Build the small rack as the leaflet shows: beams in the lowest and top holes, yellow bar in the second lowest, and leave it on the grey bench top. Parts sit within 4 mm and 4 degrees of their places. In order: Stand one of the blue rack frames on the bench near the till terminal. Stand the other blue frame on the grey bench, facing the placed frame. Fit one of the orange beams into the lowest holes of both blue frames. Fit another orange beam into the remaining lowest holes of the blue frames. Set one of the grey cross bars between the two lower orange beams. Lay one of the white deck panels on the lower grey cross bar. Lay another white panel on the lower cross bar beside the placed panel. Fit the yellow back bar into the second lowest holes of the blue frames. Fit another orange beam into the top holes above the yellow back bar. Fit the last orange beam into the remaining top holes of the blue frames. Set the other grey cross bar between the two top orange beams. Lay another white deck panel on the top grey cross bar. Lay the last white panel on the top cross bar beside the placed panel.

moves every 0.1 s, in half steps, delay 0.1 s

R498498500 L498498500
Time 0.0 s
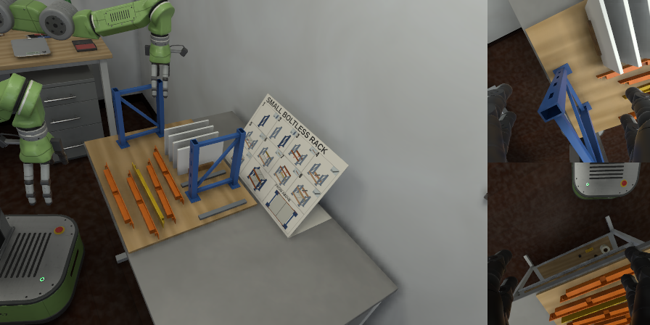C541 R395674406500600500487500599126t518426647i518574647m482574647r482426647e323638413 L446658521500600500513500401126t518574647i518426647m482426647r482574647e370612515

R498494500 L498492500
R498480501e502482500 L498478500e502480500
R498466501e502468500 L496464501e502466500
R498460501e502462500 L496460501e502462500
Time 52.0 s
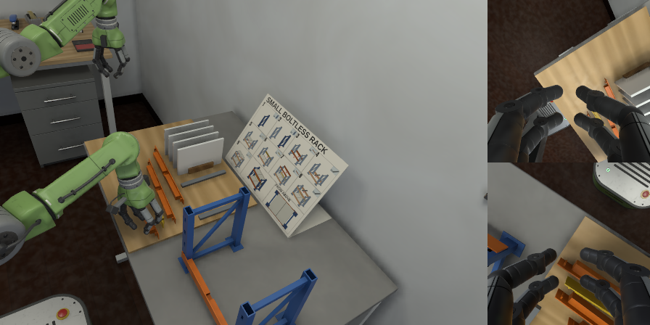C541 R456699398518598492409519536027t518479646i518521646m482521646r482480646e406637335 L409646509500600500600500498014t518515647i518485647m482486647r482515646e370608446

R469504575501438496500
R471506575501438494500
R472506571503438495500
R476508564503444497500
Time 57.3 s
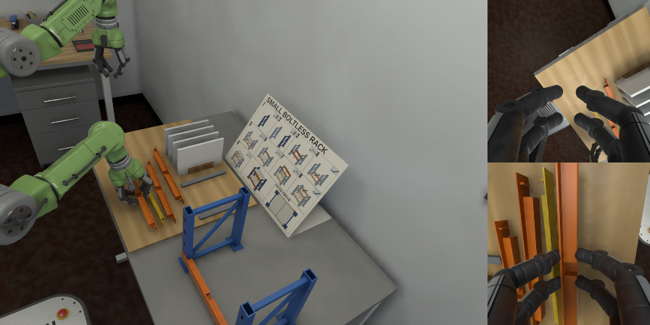C541 R445703428522596514417526450013t518486645i518515646m482515646r482486645e406636346 L409646509500600500600500498014t518515647i518485647m482486647r482515646e370608446

R500426498
R500438500
R500458500
R500470500
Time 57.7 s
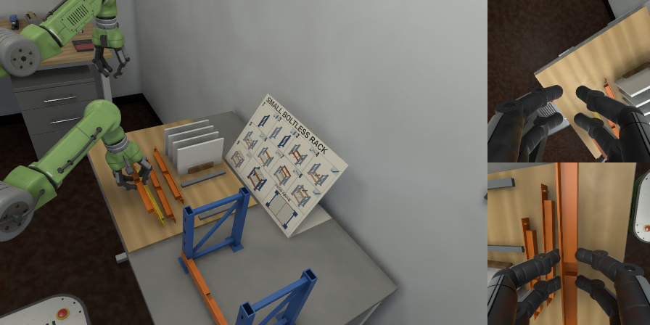C541 R445687428522596514417526450013t519486645i518515646m482515646r482486645e406632346 L409646509500600500600500498014t518515647i518485647m482486647r482515646e370608446

R500484498
Re503488505 Le501502502
hold
hold
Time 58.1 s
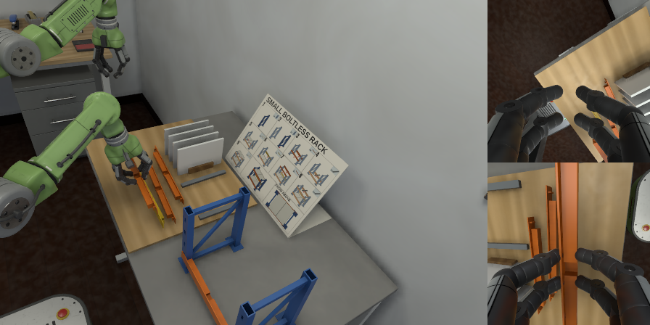C541 R446684428522597514417526450013t518486645i518515646m482515646r482486645e406630347 L409646509500600500600500498014t518515647i518485647m482486647r482515646e370608446

hold
hold
hold
B507499500
B519499500
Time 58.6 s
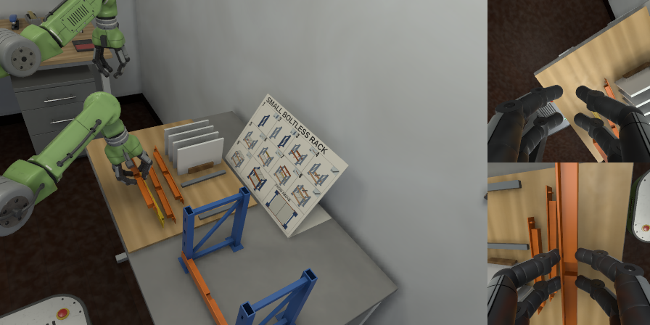C541 R446684428522597513417526450013t518486645i518515646m482515646r482486645e406630347 L409646509500600500600500498014t518515647i518485647m482486647r482515646e370608446

B532498500
B540497500
B543497500
B541497499
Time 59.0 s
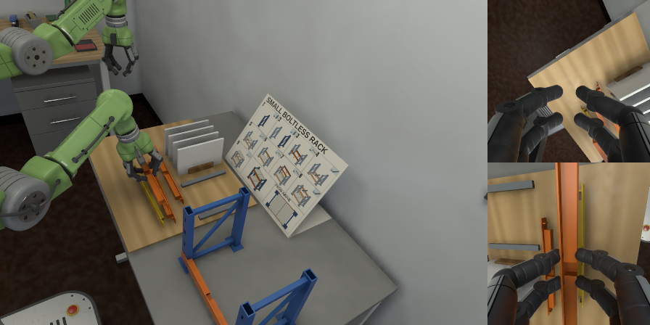C541 R455683433523596514418527450013t519486645i518515646m482515646r482486645e417630352 L418645514501600500600499498014t518515647i518485647m482486647r482515646e381608452

B534498499
B523499500
Rt500520490i500468481m500467481r500530484
hold
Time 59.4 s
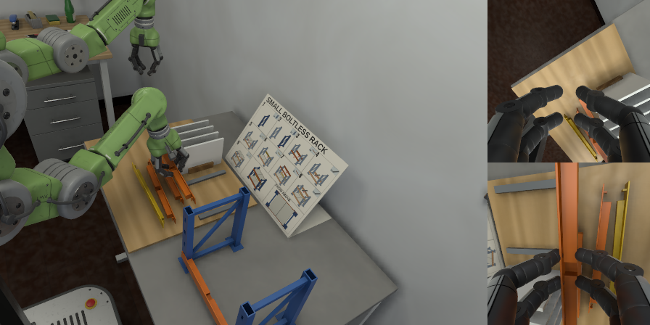C541 R471684441522597513417525450013t518486645i518515646m482515646r482486645e429630359 L434647522500600500600500498014t518515647i518485647m482486647r482515646e394608459

hold
hold
hold
hold
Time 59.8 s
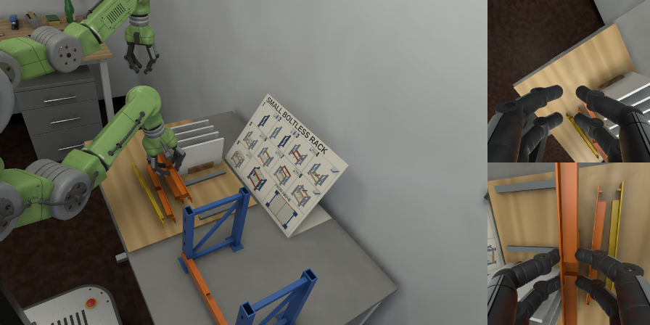C541 R467683440523596514418527450013t518486645i518515646m482515646r482486645e429630359 L430645521501600500600499498014t518515647i518485647m482486647r482515646e393608459

hold
hold
hold
R493494494
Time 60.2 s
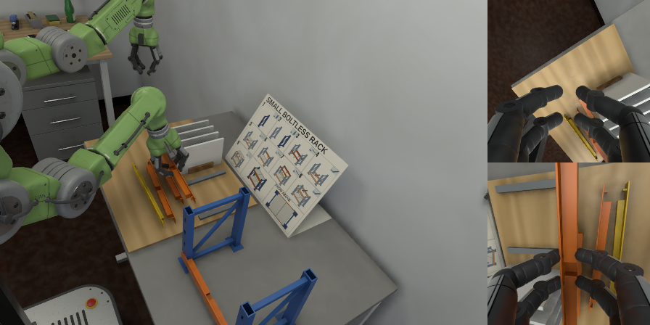C541 R470684441522597513417526450013t519486645i518515646m482515646r482486645e430630359 L433646522500600500600500498014t518515647i518485647m482486647r482515646e394608459

R497498495 L497498495
R500510498e503510505 L501510496e503510503
R502526499e503526505 L502526499e503526503
R502540499e501538502 L502540499e501540502
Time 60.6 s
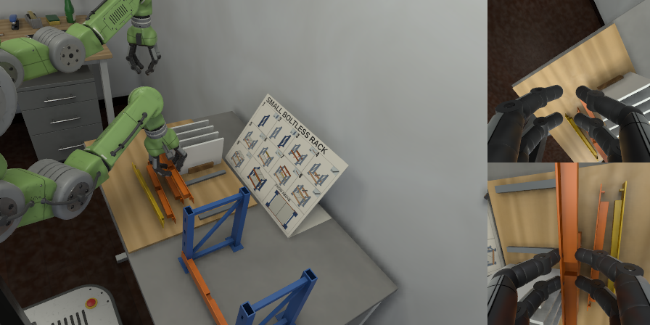C541 R469684440523596514417526450013t519486645i518515646m482515646r482486645e430631359 L432647521500600500600500498014t518515647i518485647m482486647r482515646e394609459

R500548498e502544500 L500548498e502548500
R499550498e500546500 L499550498e500550500
R497544495e501546502 L497544495e501546502
R499532496e501542502 L497530495e501538502
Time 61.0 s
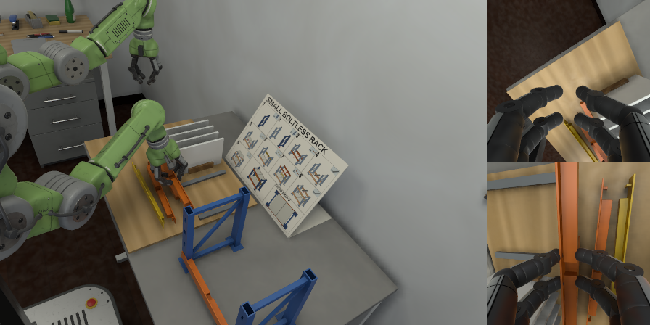C541 R469695441522597513417526450013t518486645i518515646m482515646r482486645e430640359 L433657522500600500600500498014t518515647i518485647m482486647r482515646e394619459

R500514498e501526504 L499514496
hold
hold
hold
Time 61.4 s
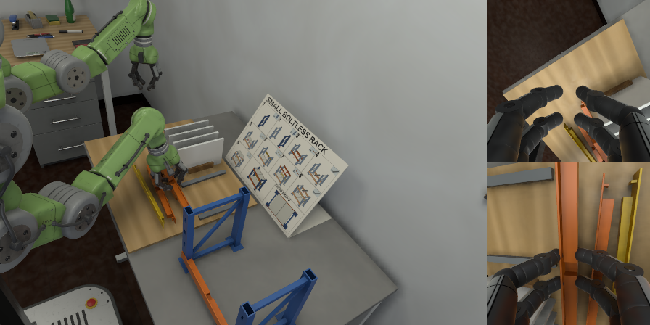C541 R469699441523596514417526450013t519486645i518515646m482515646r482486645e430646359 L432661521500600500600500498014t518515647i518485647m482486647r482515646e394624459

hold
R505482495
R513460491
R526432488
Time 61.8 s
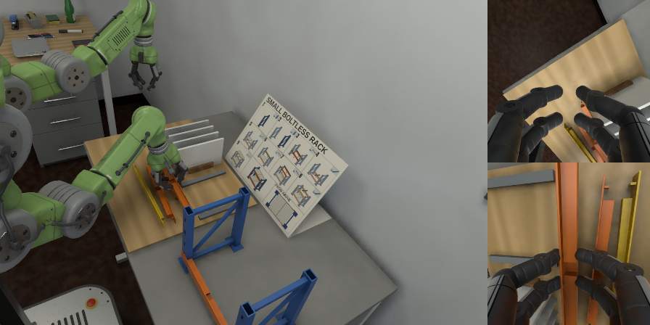C541 R470697440522596514417526450013t519486645i518515646m482515646r482486645e430645359 L432662521500600500600500498014t518515647i518485647m482486647r482515646e394624459

R534412486
R543396484
R550392482
R555394477
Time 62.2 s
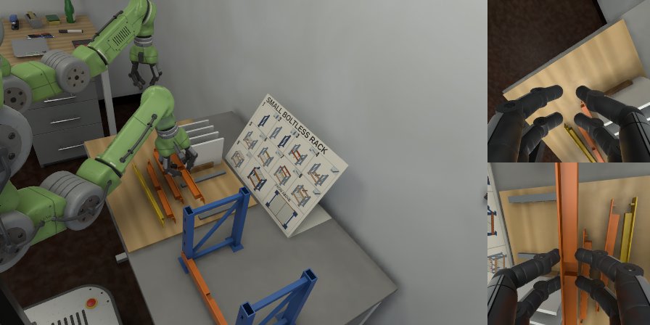C541 R478678438522596514417526450013t519486645i518515646m482515646r482486645e433639361 L432661521500600500600500498014t518515647i518485647m482486647r482515646e394624459

R561398470498500501500 L499498498
R569408464
R579418456497500503500
R587434448497498505500
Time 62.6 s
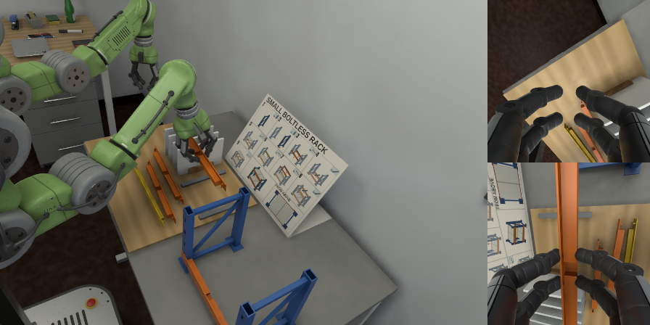C541 R492658432521597513417525450013t519486645i518515646m482515646r482486645e439629363 L432662521500600500600500498014t518515647i518485647m482486647r482515646e394624459

R593450441497498505500
R597472436495500505500
R598488432495500503500
R597502427497498503500
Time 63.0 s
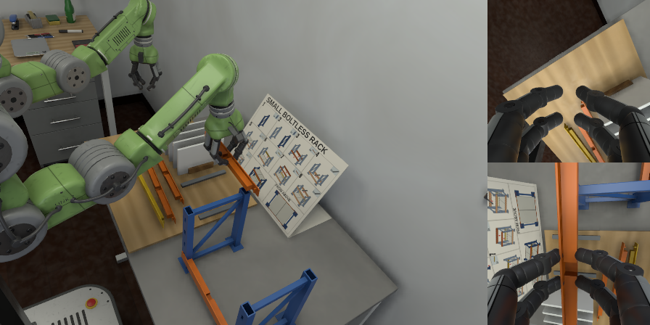C541 R512649419517598510417520448013t519486645i518515646m482515646r482486645e450620364 L432662521500600500600500498014t518515647i518485647m482486647r482515646e394624459

R595512427497498503500
R591524426497500503500e551492484
R585538426498500501500e546498481
R574556428
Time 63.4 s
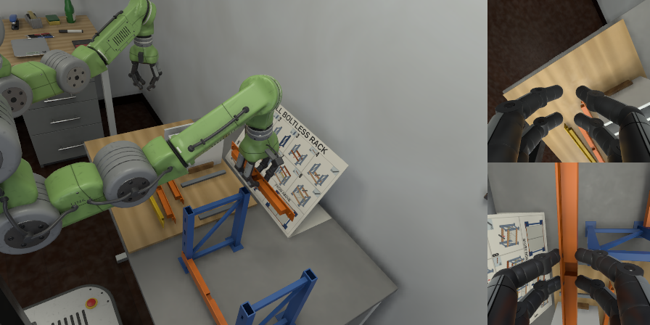C541 R532653404513599508417515447013t519486645i518515646m482515646r482486645e461617360 L432661521500600500600500498014t518515647i518485647m482486647r482515646e394624459

R563572431i500467481m500467480r500529485
R551586437
R539596444
R527602449
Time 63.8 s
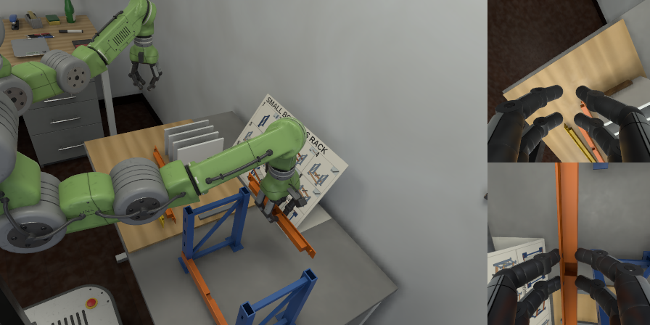C541 R546669390512599508417515447013t519486645i518515646m482514646r482486645e468622355 L433661521500600500600500498014t518515647i518485647m482486647r482515646e394624459

R516606453
R508604459
R500598467
R492582475
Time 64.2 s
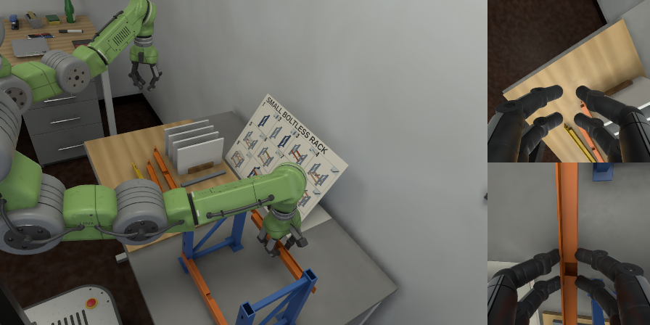C541 R550691381513599508417515447013t519486645i518515646m482514646r482486645e469631351 L433661521500600500600500498014t518515647i518485647m482486647r482515646e394624459

R488566481
R489546487
R489530493500500500500
R493514496
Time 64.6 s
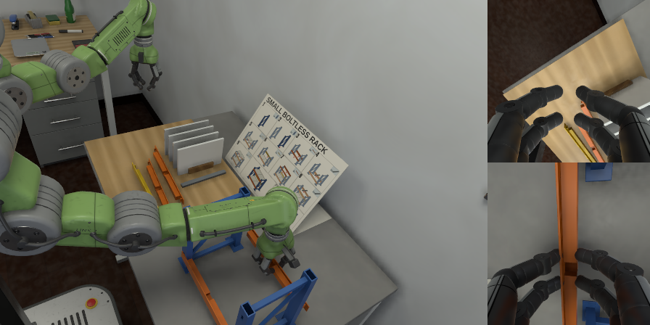C541 R548704377513599508417515447013t519486645i518515646m482514646r482486645e466637348 L432661521500600500600500498014t518515647i518485647m482486647r482515646e394624459

R496504499
hold
hold
hold
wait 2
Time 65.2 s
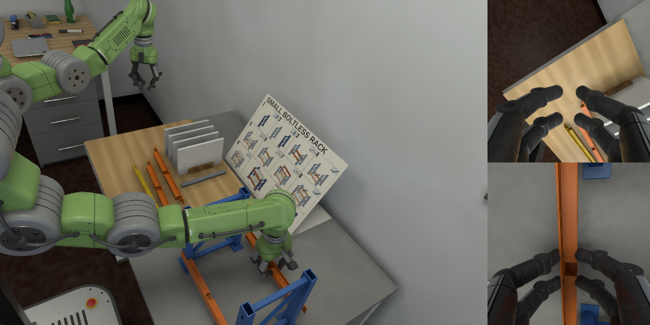C541 R548706377513599508417515447013t519486645i518515646m482514646r482486645e466638348 L432661521500600500600500498014t518515647i518485647m482486647r482515646e394624459

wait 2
R489496495
R480494491
R478494488
R482496489
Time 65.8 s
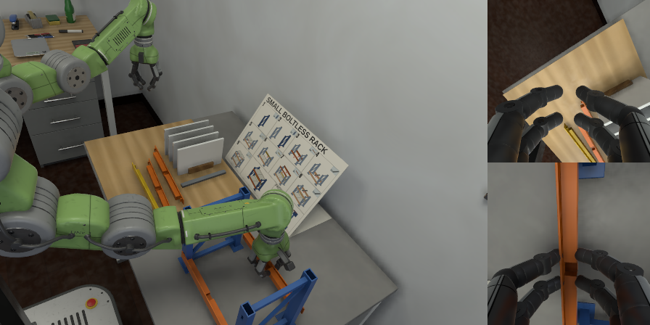C541 R545705376513599508417515447013t519486645i518515646m482514646r482486645e464639347 L433661521500600500600500498014t518515647i518485647m482486647r482515646e394624459

R489498493
R493500494
R495502497
R495502497
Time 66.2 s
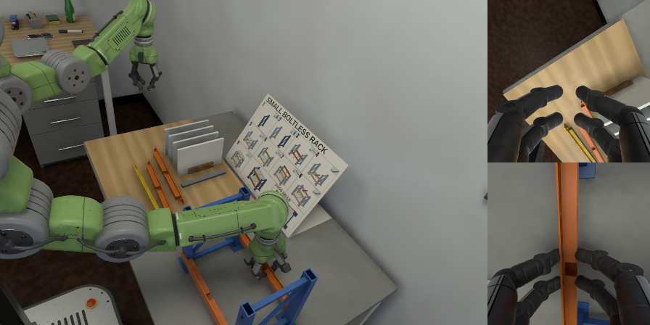C541 R543705375513599508417515447013t519486645i518515646m482514646r482486645e461640346 L432661521500600500600500498014t518515647i518485647m482486647r482515646e394624459

R491500494
R489498493
R491498494
hold
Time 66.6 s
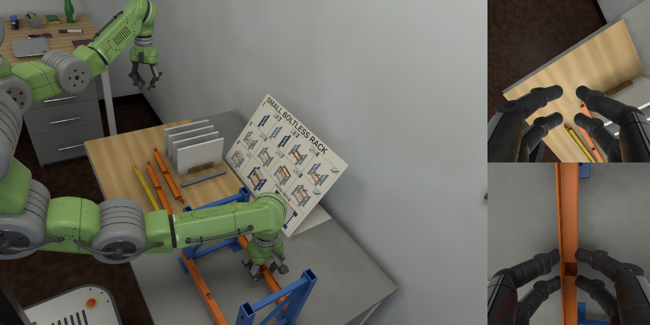C541 R542706374513599508417515447013t519486645i518515646m482514646r482486645e460640346 L433661521500600500600500498014t518515647i518485647m482486647r482515646e394624459

R497502497
R498508500
R498510500
R498508500
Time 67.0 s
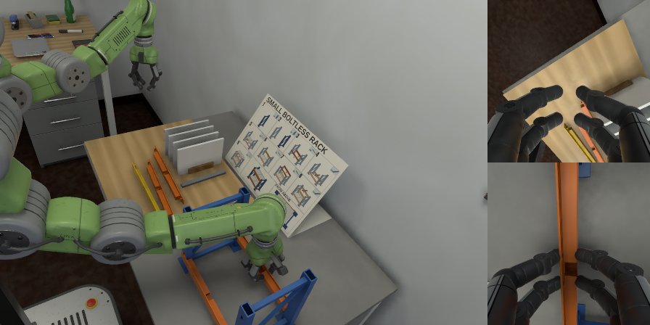C541 R542707374513599508417515447013t519486645i518515646m482514646r482486645e460641346 L433661521500600500600500498014t518515647i518485647m482486647r482515646e394624459

hold
R499500498
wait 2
Rt500515493i500474486m500474486r500522490
Rt500505498i500491496m500490496r500508497
Rt500499500i500501500m500501500r500499500
Rt500499500i500501500m500501500
Rt500499500i500501500m500501500r500499500
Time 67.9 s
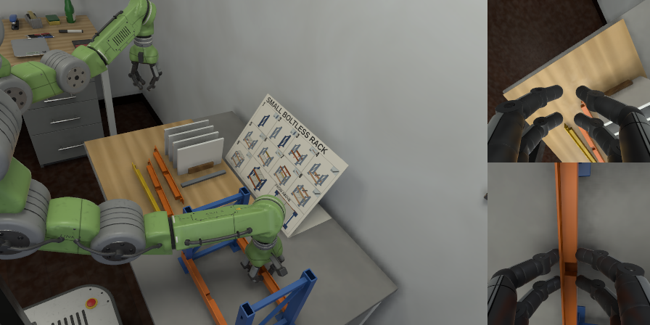C541 R542708374513599508417515447015t519485645i518516646m482516646r482485645e460641346 L432661521500600500600500498014t518515647i518485647m482486647r482515646e394624459

Rt500499500i500501500m500501500
hold
R498498500
R498496500
hold
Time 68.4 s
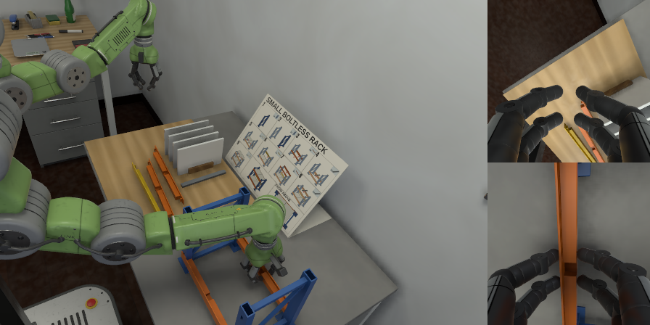C541 R542708374513599508417515447019t519483646i518518646m482517646r482483646e460641346 L433661521500600500600500498014t518515647i518485647m482486647r482515646e394624459

R500494498
R499480498
R500464500t500501500
R502458509500508500500
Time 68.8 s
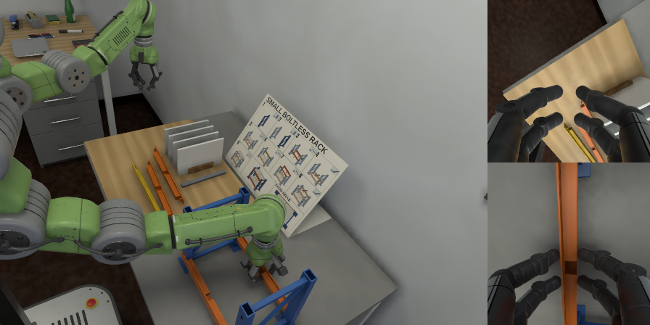C541 R542706374513599508417515447019t519483646i518518646m482517646r482483646e460641346 L433661521500600500600500498014t518515647i518485647m482486647r482515646e394624459

R507458520498518501500t500499500i500501500m500502500r500498500
R518456542497530503500t500497501i500502500r500498501
R525452564499538504500r500497501
R526448585499548504500t500498501
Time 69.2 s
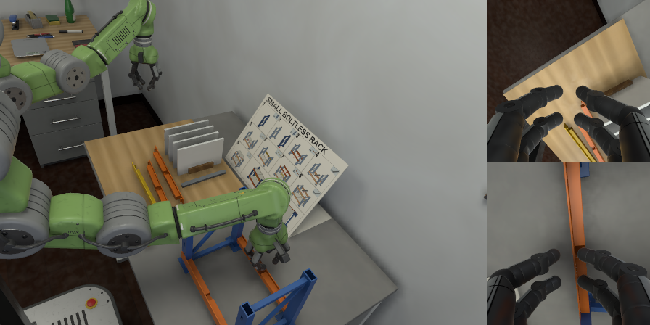C541 R544697379513599505410514458020t519483646i518518646m482519646r482482646e463637349 L432661521500600500600500498014t518515647i518485647m482486647r482515646e394624459

R523446599499556506500m500501500
R508446605500560506500t500499500
R488452604501562504500
R462460600501564504500
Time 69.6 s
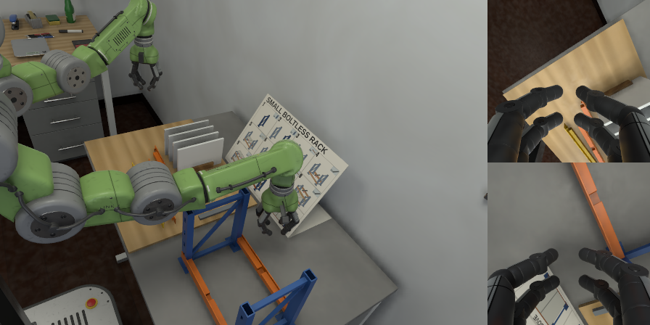C541 R548687399510600500401510495023t519481647i518520646m482520646r482480646e474626362 L433662521500600500600500498014t518515647i518485647m482486647r482515646e394624459

R442468593503564505500
R424486580505562505500
R414506569505560505500
R414532555503558505500
